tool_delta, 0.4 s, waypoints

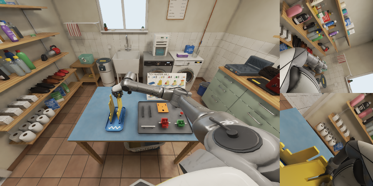R -179 543 580, -2 96 28, -100 -1 -6, 1, tips 17 40 134, 25 57 136, 6 57 135, -12 54 132. L -513 109 172, 34 -16 93, 89 -26 -37, 104, tips 9 10 133, 25 -112 135, 6 -113 135, -11 -113 131. Base. Head -26 41. Camera 1578, 0 65 76, 100 0 0

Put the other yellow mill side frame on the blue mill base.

R502502505498502497499t500518493i498489496m501498499r500497499 L500499500 B500500500 E501500
